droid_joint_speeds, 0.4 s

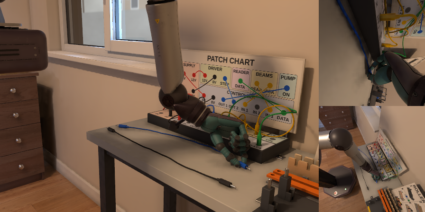R joints 26 78 5 92 41 -52 -73, 518 -311 12, -18 -71 -68, 97 -25 1, 0, tips 15 37 123, 16 60 124, 6 44 72, -10 40 63, -21 39 57. Torso joints 778. Base. Camera -98 -701 332, 64 73 -25, 75 -66 1

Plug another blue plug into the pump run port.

[0.01, -0.29, 0.00, 0.23, 0.00, 0.07, -0.04, 1.00, 0.000, 0.000, 0.000, 0.001, 0.002, 0.002, 0.000, 0.001, -0.011, 0.000, 0.000, -0.011, 0.000, 0.001, -0.007, 0.000, 0.000, 0.000, 0.000]
